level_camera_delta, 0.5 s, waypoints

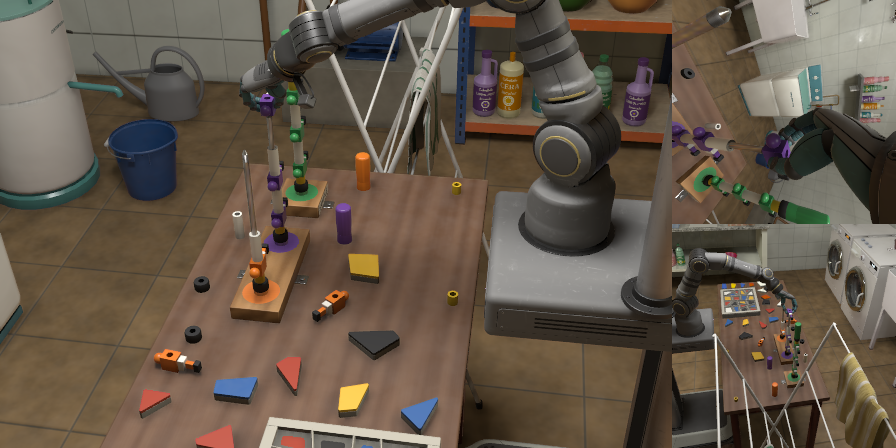R -150 745 1402, 9 85 52, -99 0 16, 17, tips 12 25 104, 20 54 105, 6 54 105. Base. Camera 1069, -3 58 81, 100 4 0

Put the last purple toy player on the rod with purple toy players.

R501567499502500500485t502515495i499493498m500492497 B500500500
